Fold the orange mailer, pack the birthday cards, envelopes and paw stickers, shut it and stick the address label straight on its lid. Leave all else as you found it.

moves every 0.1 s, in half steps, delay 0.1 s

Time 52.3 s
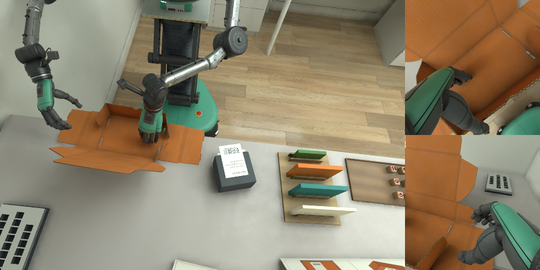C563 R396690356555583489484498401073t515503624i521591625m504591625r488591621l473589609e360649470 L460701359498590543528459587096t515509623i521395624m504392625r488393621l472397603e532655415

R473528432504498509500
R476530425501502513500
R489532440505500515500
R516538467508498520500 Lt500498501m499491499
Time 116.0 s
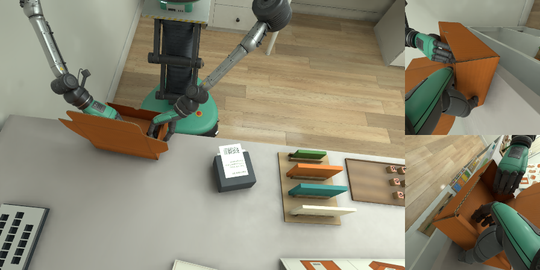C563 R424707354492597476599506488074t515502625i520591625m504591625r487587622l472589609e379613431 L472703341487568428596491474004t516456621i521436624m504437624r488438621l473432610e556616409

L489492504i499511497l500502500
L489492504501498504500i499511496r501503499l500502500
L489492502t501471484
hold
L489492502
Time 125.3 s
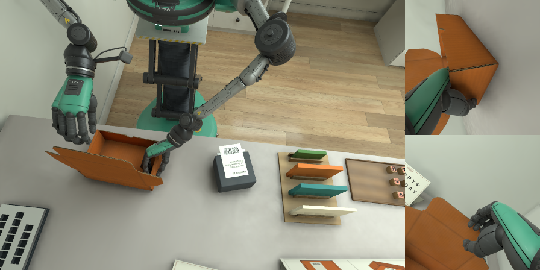C563 R437639314497591458493458409026t515526625i521567625m504568625r487568622l472570609e384573414 L470706313493569428599494485005t510457623i521437624m505437625r488438621l473436610e556620379

hold
hold
R500500498
hold
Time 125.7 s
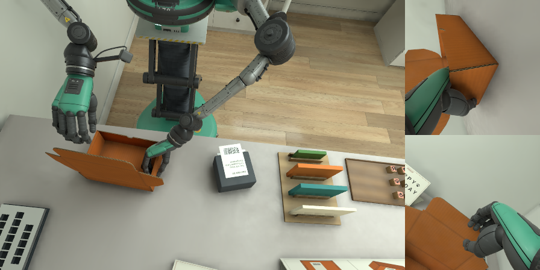C563 R437639315497591458494458410026t515526625i521567625m504567625r487568622l472570609e384573414 L470706313494569428599494486005t510457623i521437624m505437625r488438621l473436610e556620379

hold
R491488477500506500500e497514487 L498504500499504498500
R485478453500510500500e494530476 L496510499499510496500t502486495
R481480444500512500500e495536470 L492516498497514495500
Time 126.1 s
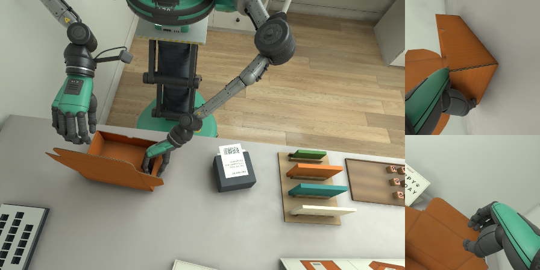C563 R437638313496591458493458410026t515526625i521567625m504567625r487568622l472570609e384574413 L470706313494569428599493485005t510457623i521437624m505437625r488438621l473436610e555619379

R483492453500512500500e499534471 L492520498497514497500
R488506466e495534476
R491522477500506500500e491538479 Lt507484493i500503499m500504499r500501500
R495538486e486542480
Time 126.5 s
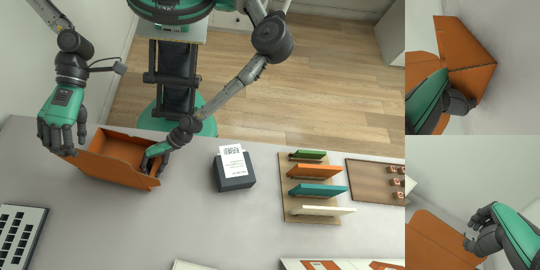C563 R433636304493591459486458410026t515526625i521567625m504568625r487568622l472570609e384581407 L469706313490569428597491478005t510458623i521437624m504438624r488439621l473436610e553618378

R498540493e485540484 L498520500498502500500
R499530496
hold
hold
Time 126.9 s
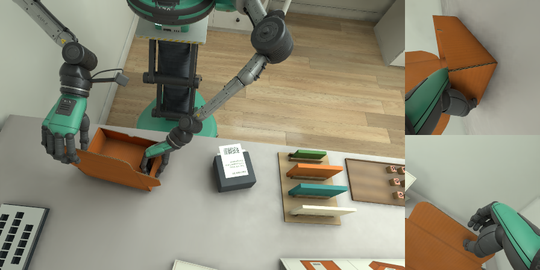C563 R433643303493591459484458411026t515526625i521567625m504568625r487568622l472570609e381588404 L469706313490569428597490478005t511458623i521437624m504438624r488439621l473436610e553618378

hold
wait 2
R498504493
hold
hold
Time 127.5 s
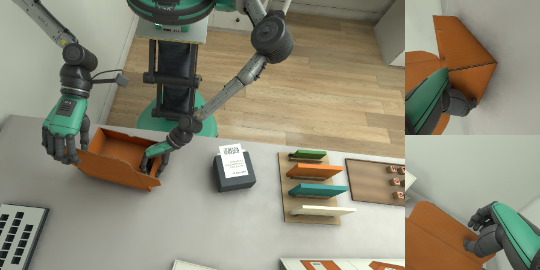C563 R433643303493591459484458411026t515526625i521567625m504568625r487568622l472570609e381588404 L469706313490569428597490478005t511458623i521437624m504438624r488439621l473436610e553618378

hold
Rt500504500i500497500m500497500r500496500l500497500
Rt500506500i500495500m500495500r500494500l500495500
Rt500506500i500495500m500495500r500494500l500495500
Rt500506500i500495500m500495500r500494500l501495500
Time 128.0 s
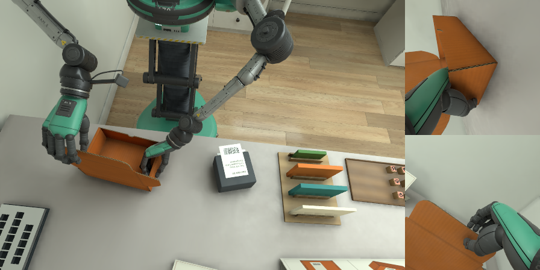C563 R433643303493591459484458411019t515530625i521564625m504564625r487564622l472566609e381588404 L469706313490569428597490478005t511458623i521437624m504438624r488439621l473436610e553618378

Rt500506500i500495500m500495500r500494500l501495500
Rt500506500i500495500m500495500r500494500l500495500
Rt500506500i500495500m500494500r500494500l500495500
Rt500506500i500494500m500494500r500494500l500495500
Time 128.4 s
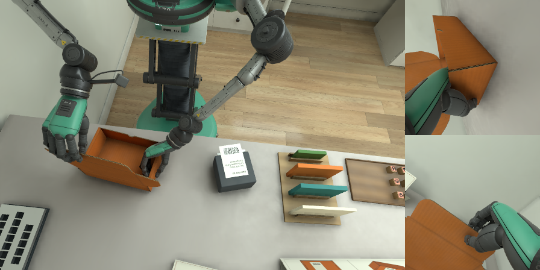C563 R433643303493591459484458411008t515535625i521559626m504559626r487557622l473561609e381588404 L469706313490569428597490478005t511458623i521437624m504438624r488439621l473436610e553618378

Ri500494500m500494500l500495500
Rt500505498i500498499m500499499r500498499l500493500
Rt501516494i499494497m500498498r501497499l500499500
Rt503527489i499490495m500496497r501496498l501498499
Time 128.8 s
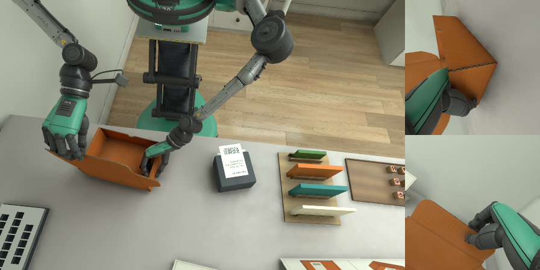C563 R433642303493591459485458411002t515537626i521554626m504553625r487553622l472555610e381588404 L469706313490569428597490478005t511458623i521437624m504438624r488439621l473436610e553618378

Rt504533485i499487494m500494497l502497499
Rt503531486r501495498l501497499
hold
Rm501494497
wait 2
R499502496496502499500
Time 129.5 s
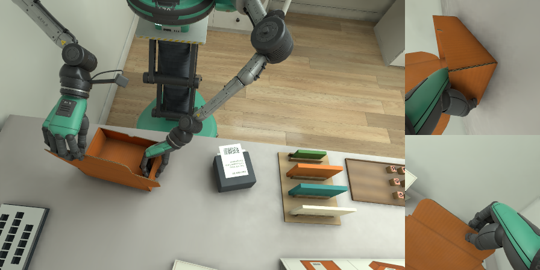C563 R433643303492591459485458410000t515540625i522553625m504553625r488553622l472556610e381588404 L469706313490569428597490478005t511458623i521437624m504438624r488439621l473436610e553618378

R499504496487502501500
R499506496479500503500
R499510496474500504500
R499514496472502504500
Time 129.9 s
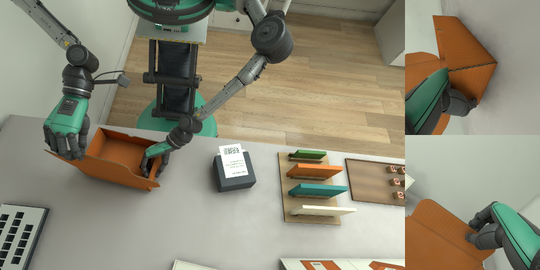C563 R433643303491587452486451414000t515539625i522554625m504553625r488553622l472556610e380589404 L469706313490569428597490478005t511458623i521437624m504438624r488439621l473436610e553618378

R499518494472502504500l502496499e486542490
R498524491472502504500
R498530491472502504500 L498520500
R498538493472502504500
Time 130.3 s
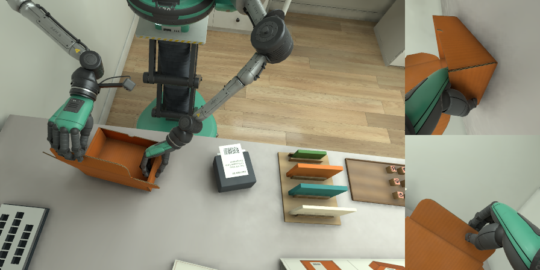C563 R432643303489578438487437423000t515540625i522554625m504554625r488553623l472558610e378596403 L469706313490569428597490478005t511458623i521437624m504438624r488438621l473436610e553618378

R500542502473500502500
R502546511475500502500
R501548515475502502500t503527487i498485493r501493497l502495498e499556487
R501548513474502504500e502564484
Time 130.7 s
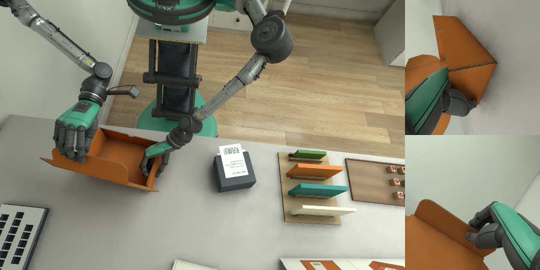C563 R433647303487563424490423437000t515542624i522555625m504554625r488554623l473557610e378602401 L469706313490569428597490478005t511458623i521437624m504438624r488438621l473436610e553618378

R500548508472502504500e503562486
R499550506474500504500i500486494l499500500e507564487
R498548501474500504500e511560488
R496550499477500503500e518552484 Lr500502499
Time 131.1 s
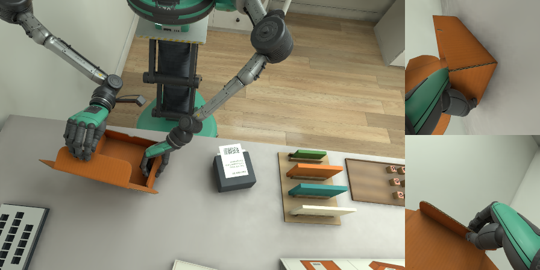C563 R433653306485545412493411456000t515541624i521553625m504554625r488553622l474553608e378614398 L469706313491569428597490478005t512458623i521437624m504438624r488438621l473436610e552618378

R497536495485500501500
R498520493498502500500i497488495m500494498r500495498
R498496493515502497500 Lr500501500
R496480491528500494500
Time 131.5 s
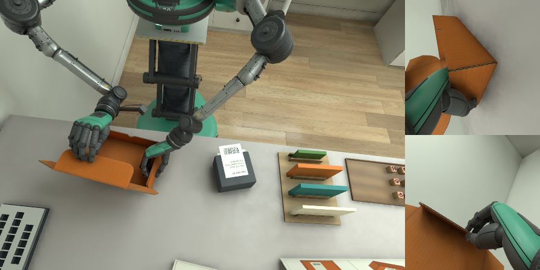C563 R433658307484533407494406467000t516540625i523553625m504554625r488552622l473554609e380620396 L469706313491569428597490478005t511458623i521437624m504438624r488439621l473436610e553618378

R495468486534500494500
R494470482534500494500
R495482486524500495500
hold
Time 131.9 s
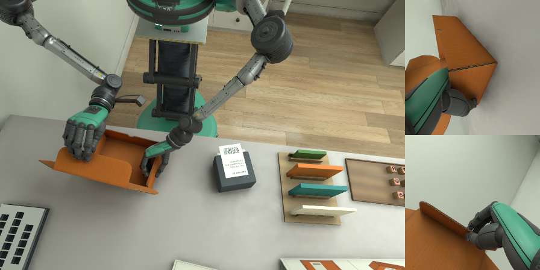C563 R433652305485551415492414450000t515541625i521553625m504553625r487552622l473554609e376614399 L469706313491569428597490478005t511458623i521437624m504438624r487438621l473436610e553618378

hold
R498504493
Rt503521491i499491496m500496498r501496498 L498518500498504501500t504488495i500503499m500503499
Rt501508498i500497499m500499500r500499499 L496508499499510504500t501496499i500501500m500501500r500501500
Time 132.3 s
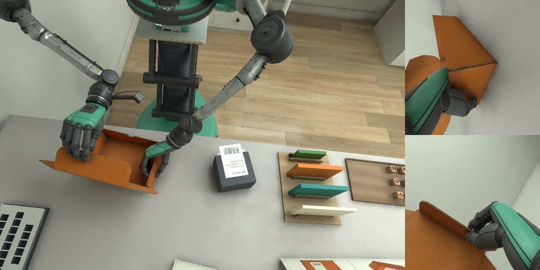C563 R433651305486555418491416446000t515541625i521553625m504553625r487552622l473554609e375612400 L469706313491569428597490478005t511458623i521437624m504438624r487438621l473436610e553618378

Rt500499500i500501500m500501500r500501500 L494500501499518506500t500501500i500499500m500499500r500499500l500499500
Rt500499500i500501500m500501500r500501500l500502500 L494498501i500498500m500498500r500498500l500498500
R500504500t500498500i500502500m500502500r500502500l500503500e502496499 L493496502499508504500t500500499i500497500m500497500r500497500l500497500
R502494511t500498500i500502500m500502500r500503500l500503500e500492502 L493496502t500499499i500497500m500497500r500497500l500497500
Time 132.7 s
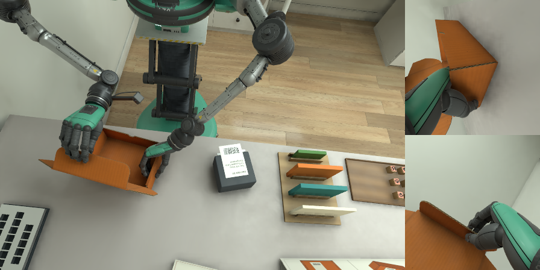C563 R433651305485555418491416446000t515539625i521555625m504554625r487553622l473554609e375612400 L469705313485569429596492472010t512462624i521437624m504438624r487438621l472436610e554619378

R505484524t500494499i500506500m500506500r500507500l500506500e492488508 L493490502t500505499i500494500m500494500r500494500l500494500
R499480531503498497500t500488499i500511500m500511500r501508499l500508500e484488517 L491470504t502518500i500487501m500489500r500489500l500490500
R490486533506498493500t500482498i500516500m500514500r501512500l500514501e473492524 L491448504t503519501m500491501
R475494535513496487500t500485499i500514500m500513500r500515500l500512501e462494538 L493438504501498502500t503512501i500493501m500496501
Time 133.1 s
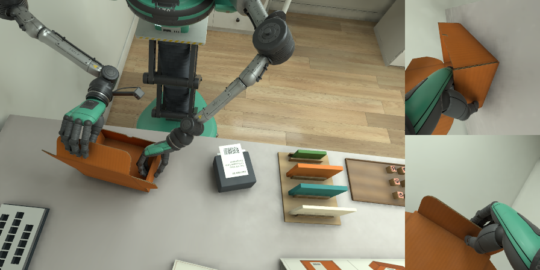C563 R433650307486555418490417446009t515534625i521559625m504559625r487559622l473559609e374610402 L467704313483569429595493470018t512465623i521431624m504432624r487433621l472430610e554617378

R462504536519494482500t500492500i500508500r500511500l500512500e448494555 L497444503505494503500i500500501
R450506537524492477500t500498501r500506500e440494570 L504450501510486509500i500502501
R442512537527490476500e439502580 L510462502517478514500i500504500
R439518539529490474500e441510589 L519478505520472517500i500503500
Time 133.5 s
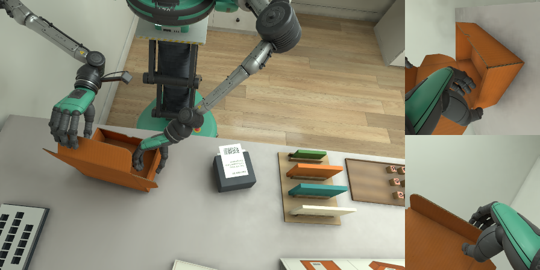C563 R426649315496566425483426435040t515519624i521574625m504574625r487574621l473575609e364609412 L466691314484570431596497474041t515480624i521423625m504426625r487425621l472423610e554607380

R440512537527490472500t500501500 L520474501519472517500
R440516537527490472500 L522480503520472517500
R439520539529490472500 L522482501521472515500
R440516537529490472500 L522480501521472515500
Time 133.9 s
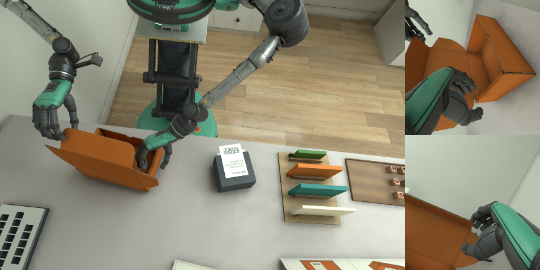C563 R415654324515579440476444421040t515519624i521575625m504574625r487574622l473577609e353611431 L471687315488578439599511494039t515480624i521426625m504426625r487425621l472423610e559605382

R438516536529490472500 L522480501521472515500
R438516534527490472500 L522480501521472515500
R440516535527490472500e491530562 L523478499521472513500
R438516534527490474500 L524480502521474513500
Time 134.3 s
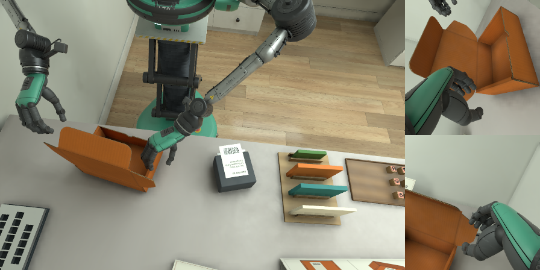C563 R403658332535584459473467410040t515520624i521575625m504574625r487574622l473577609e349615447 L475683315490585449597521516039t515480624i521426625m504426625r487425621l472423610e563602384

R438520536529490474500 L522480501521474513500
R440516535529490472500 L523478499521472513500
R446518534527490474500 L522480501523472514500
R466512523516494483500 L524482502523474516500
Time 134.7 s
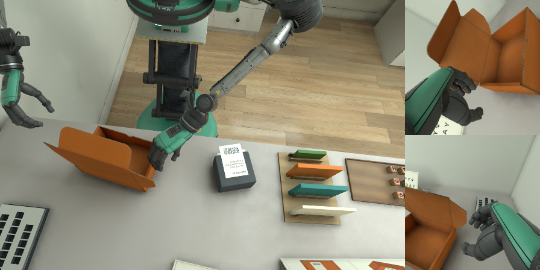C563 R391661340553582478475491404040t515520624i521575625m504574625r487574622l473577609e348620456 L480679316491591460589525538039t515480624i521426625m504426625r487425621l472423610e564596387

R487504509508496494500 L524480502523476516500
R501500502502498499500 L525480500523474516500
L525480500523474514500
R502500500 L520484503520478511500e497476512
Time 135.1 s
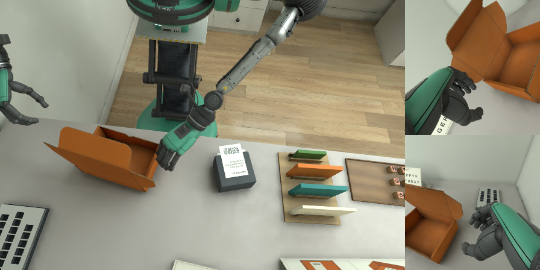C563 R387662343560579486478500403040t515520624i521575625m504574625r487574622l473577609e348621457 L485675316486596474577527558039t515480624i521426625m504426625r487425621l472423610e565590390

L516486502518484511500e510492511
L516490502516486510500
L520486501519482513500
L522484503523478516500
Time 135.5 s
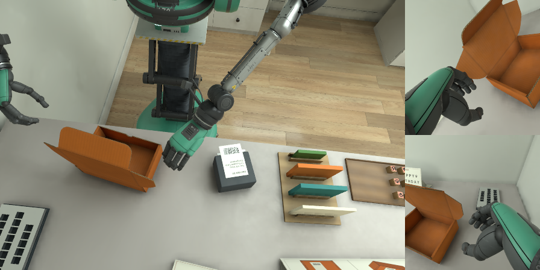C563 R387662343560579486478500403040t515520624i521575625m504574625r487574622l473577609e348621457 L489672317482597484567524570039t515480624i521426625m504426625r487425621l472423610e566587392

L526484502526476519500e552542515
L526482502526476521500e552546517
L526482502526476521500e550554516
L527482500526478521500e543552517
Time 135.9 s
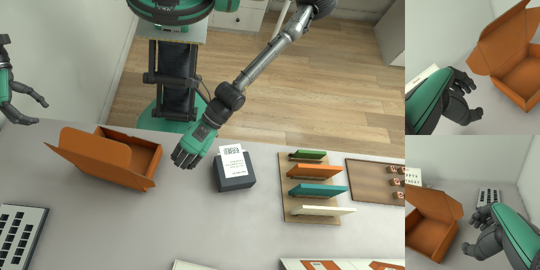C563 R387662343560579486478500403040t515520624i521575625m504574625r487574622l473577609e348621457 L493669317471596497551518584039t515480624i521426625m504426625r487425621l472423610e575595395

L529482501526478521500e535542517
L529482501525478523500e527526517
L526484502528476529500e526526519
L526484502528476536500e528530521
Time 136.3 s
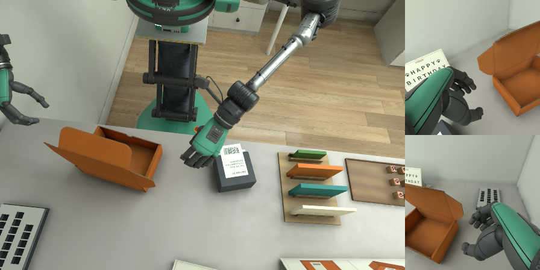C563 R387662343560579486478500403040t515520624i521575625m504574625r487574622l473577609e348621457 L498665318457590508535508593039t515480624i521426625m504426625r487425621l472423610e583603398

L520492503522484528500e522526518
L510494500509492514500e512510511
hold
hold
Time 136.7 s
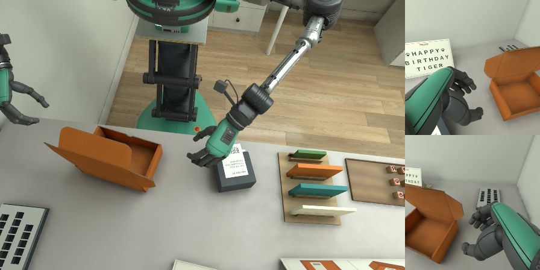C563 R387662343560579486478500403040t515520624i521575625m504574625r487574622l473577609e348621457 L502662318440579514523500597039t515480624i521426625m504426625r487425621l472423610e587607402

hold
hold
hold
R501498504 L500498502
hold
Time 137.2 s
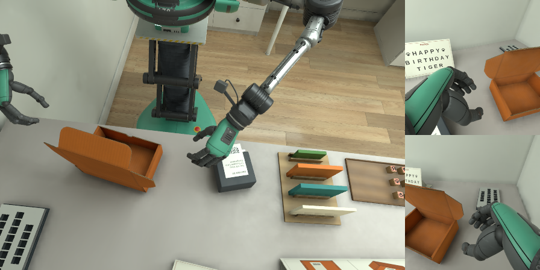C563 R387662343560579486478500403040t515520624i521575625m504574625r487574622l473577609e348621457 L501662318440579514522500597039t515480624i521426625m504426625r487425621l472423610e587607402

hold
R500498502
hold
hold
B502508500
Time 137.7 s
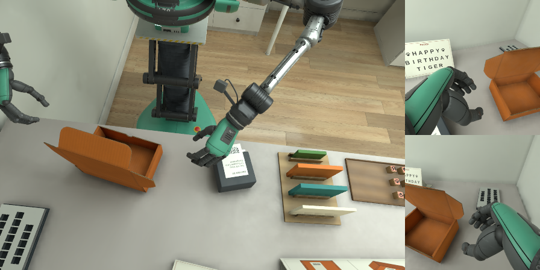C563 R387662344560579486478500403040t515520624i521575625m504574625r487574622l473577609e348621458 L501662319440579514522500597039t515480624i521426625m504426625r487425621l472423610e587607402

B506523499
B511539499
B513547499
B513547499
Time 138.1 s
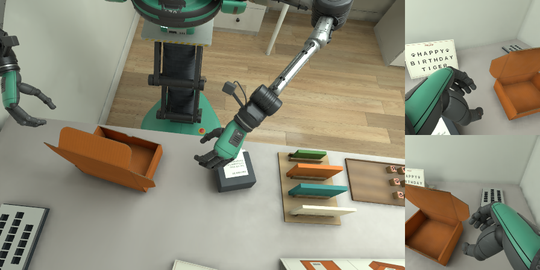C563 R395662341561578486477500403040t515520624i521575625m504574625r487574622l473577609e356622456 L510661315440579514523500597039t515480624i521426625m504426625r487425621l472423610e595607399

B510538499
B506522499
hold
hold
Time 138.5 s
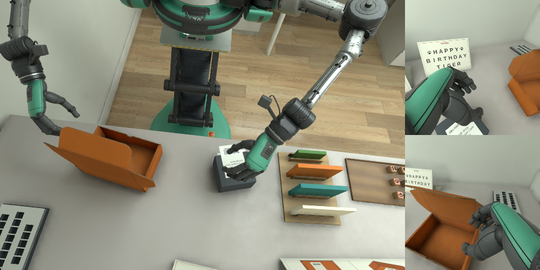C563 R412662335559579486477500403040t515520624i521575625m504574625r487574622l473577609e371621450 L526662309439578514523500597039t515480624i521426625m504426625r487425621l472423610e610607393

hold
hold
hold
hold
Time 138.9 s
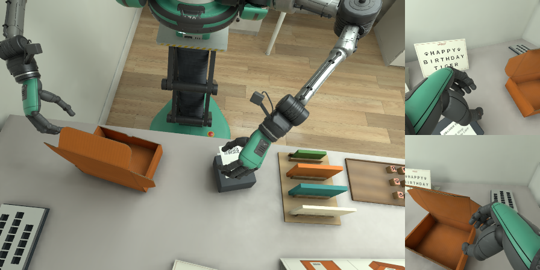C563 R409662336560579486477500403040t515520624i521575625m504574625r487574622l473577609e371621451 L523662310440579514523500597039t515480624i521426625m504426625r487425621l472423610e609607393

hold
hold
hold
hold
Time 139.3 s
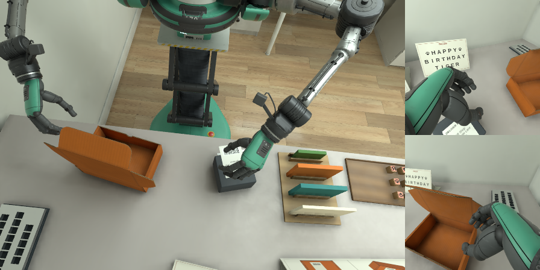C563 R409662336560579486477500403040t515520624i521575625m504574625r487574622l473577609e371621450 L523662310440579514523500597039t515480624i521426625m504426625r487425621l472423610e610607393

L552500504498498489500
L601502509495496476500
L629502512495494470500
L626502514495496468500
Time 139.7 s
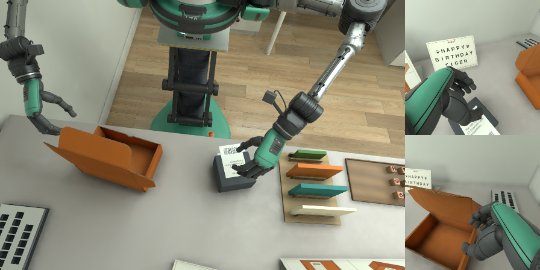C563 R409662336560579486477500403040t515520624i521575625m504574625r487574622l473577609e371621450 L536662311448585511521500598039t515480624i521426625m504426625r487425621l472423610e613607398

L624502513495496468500
L624504513495496468500
L627506512495496468500
L627504512495496468500
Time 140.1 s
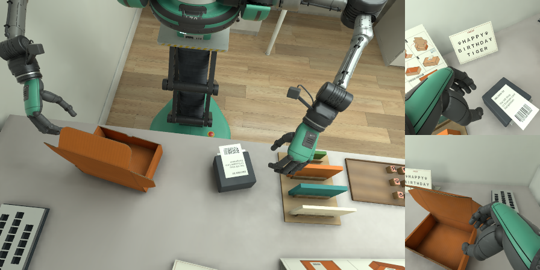C563 R409662336560579486477500403040t515520624i521575625m504574625r487574622l473577609e371621450 L563663313467594506517500598039t515480624i521426625m504426625r487425621l472423610e620610409

L627504512495496468500
L623506511495494468500
L613512510497496470500
L597522509496496474500
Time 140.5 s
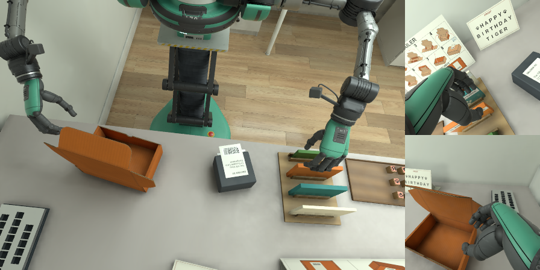C563 R409662336560579486477500403040t515520624i521575625m504574625r487574622l473577609e371621450 L589665315488599502513500599039t515480624i521426625m504426625r487425621l472423610e625615419

L570540506498498481500
L544552504499498487500
L520538503
L506516501
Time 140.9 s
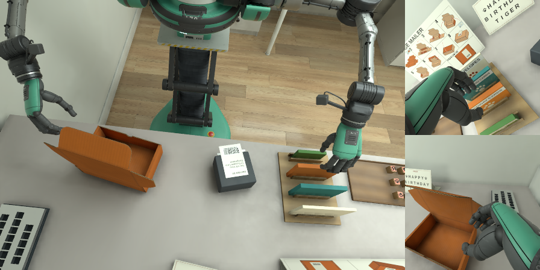C563 R409662336560579486477500403040t515520624i521575625m504574625r487574622l473577609e371621450 L602673316500600500512500599039t515480624i521426625m504426625r487425621l472423610e626618423

hold
hold
L507508487500502500500
L512516474500506500500
L509514478
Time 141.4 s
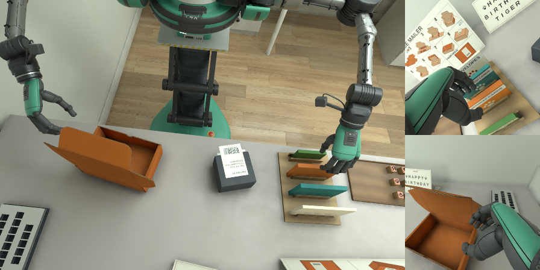C563 R409662336560579486477500403040t515520624i521575625m504574625r487574622l473577609e371621450 L603674316500600500512500599039t515480624i521426625m504426625r487425621l472423610e626618422

hold
L500500500
hold
hold
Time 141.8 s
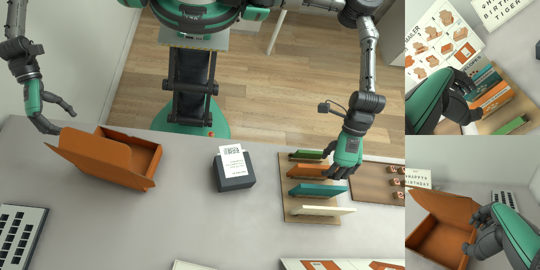C563 R409662336560579486477500403040t515520624i521575625m504574625r487574622l473577609e371621450 L604676313500600500515500599039t515480624i521426625m504426625r487425621l472423610e625617419

hold
L502524500t500496500i500505500m500505500r500505500l500503499
L502548500
L501562502t500496500i500505500m500505500l500504500
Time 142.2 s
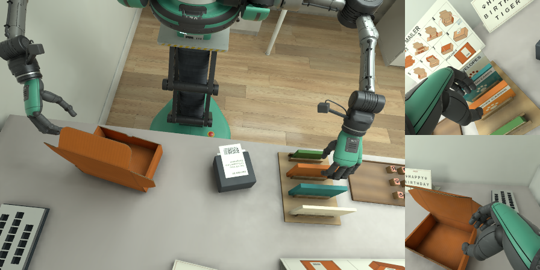C563 R409662336560579486477500403040t515520624i521575625m504574625r487574622l473577609e371621450 L604677313500600500515500599038t515479624i521427625m504427626r487426621l472424609e625617419

L500556500t500496500i500505500m500505500r500504500l500505500
L500536500t500496500i500505500m500505500r500504500l500505500
Lt500496500i500505500m500506500r500504500l500505500
Lt500496500i500505500m500506500r500504500l500505500
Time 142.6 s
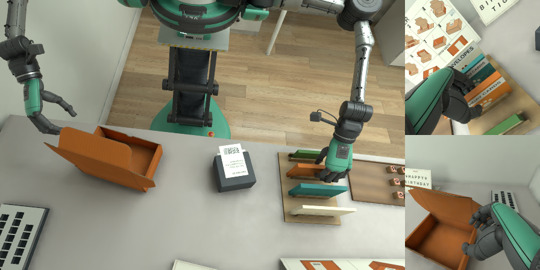C563 R409662336560579486477500403040t515520624i521575625m504574625r487574622l473577609e371621450 L604688313500600500515500599025t515474624i521434625m504434626r487432621l472430609e624618417

Lt500496500i500505500m500506500r500504500l500505500
Lt500496500i500505500m500506500r500504500l500505500
Lt500496500i500506500m500506500r500504500l500505500
Lt500496500i500506500m500506500r500504500l500505500
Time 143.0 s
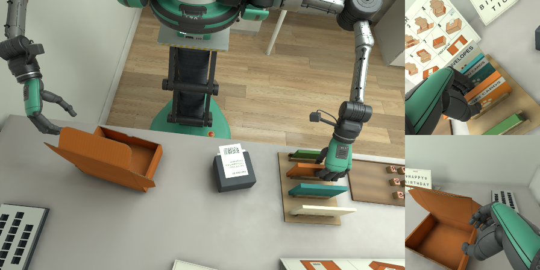C563 R409662336560579486477500403040t515520624i521575625m504574625r487574622l473577609e371621450 L604689313500600500515500599014t515470624i521440626m504442626r487437621l472436609e624618417

Lt500499499i500501499m500501499r500505500l500506500
Lt500493498i500503498m500502498r500509500l500507500
Lt501487496i500505498m500503498
Lt501485496i499507498m500504498
